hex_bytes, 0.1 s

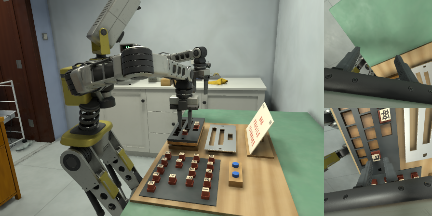R 78 346 935, 1 100 0, 96 -1 -26, 26. L 198 295 1337, 0 100 0, 56 0 -83, 80. Base. Camera 448, -1 28 96, 100 5 0

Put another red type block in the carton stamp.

6E08507D2800800800BBF80080080080080080045D800800800
